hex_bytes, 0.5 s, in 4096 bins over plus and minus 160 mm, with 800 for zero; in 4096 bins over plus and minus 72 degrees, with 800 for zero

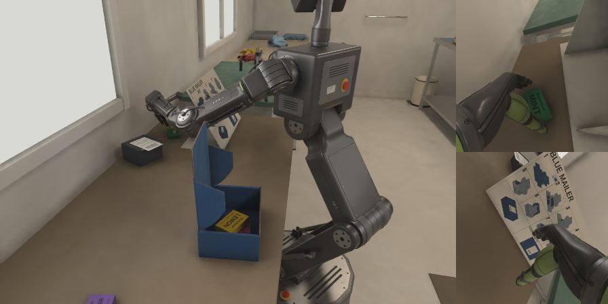R 121 472 1503, -3 97 25, -99 0 -15, 96, tips 15 -13 123, 21 106 124, 4 106 125, -13 107 121, -28 103 103. L -258 594 1465, 29 95 12, 24 5 -97, 96, tips 15 13 123, 21 -104 125, 4 -106 125, -12 -107 121, -28 -104 102. Base. Camera 1435, 0 44 90, 100 0 0

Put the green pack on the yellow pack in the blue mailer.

8008008008008008000008008008008008008008008008008008008008008008007B180A8F4800800800000800800800800800800800800800800800800800800800800800800
